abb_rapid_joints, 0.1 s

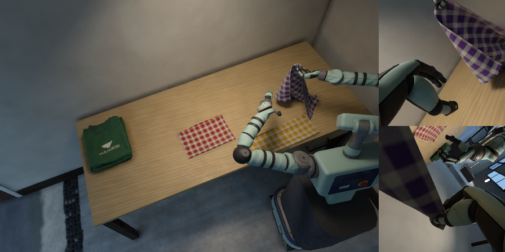R joints 126 55 -90 98 5 -11 21, 627 61 1184, 93 36 4, -36 93 -10, 0, tips 12 36 105, 18 41 105, 2 42 107. L joints 98 104 -70 126 89 -41 51, 537 246 1050, 35 -20 -91, -84 36 -40, 40, tips 13 -13 104, 18 -66 105, 4 -66 105. Torso joints 152. Base. Camera -332 757 2394, 51 -1 -86, -18 -98 -9
T_ROB_R: MoveAbsJ [125.6,55.5,-90.4,98.4,4.6,-10.6,21.0], vmax, fine, tool0;
T_ROB_R: g_MoveTo 0.0;
T_ROB_R: Set_thumb [12.0,35.8,105.2];
T_ROB_R: Set_index [18.0,40.8,105.0];
T_ROB_R: Set_middle [2.0,42.4,107.3];
T_ROB_L: MoveAbsJ [98.4,103.5,-69.8,126.2,88.5,-41.0,51.0], vmax, fine, tool0;
T_ROB_L: g_MoveTo 40.3;
T_ROB_L: Set_thumb [12.8,-12.9,104.1];
T_ROB_L: Set_index [17.6,-65.7,105.4];
T_ROB_L: Set_middle [3.6,-65.9,105.1];
Set_torso [152.4];
Set_base [0.0,0.0,0.0];

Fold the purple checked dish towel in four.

T_ROB_R: MoveAbsJ [133.8,54.0,-97.5,90.1,8.9,3.3,23.1], vmax, fine, tool0;
T_ROB_R: Set_thumb [16.8,69.2,87.4];
T_ROB_R: Set_index [15.2,21.2,93.9];
T_ROB_R: Set_middle [4.4,28.5,98.7];
T_ROB_L: MoveAbsJ [95.9,106.1,-70.7,127.6,87.8,-35.3,45.1], vmax, fine, tool0;
T_ROB_L: Set_thumb [12.9,-12.1,104.3];
T_ROB_L: Set_index [17.8,-66.6,105.2];
T_ROB_L: Set_middle [3.7,-65.7,104.7];
Set_base [-0.1,0.0,0.0];
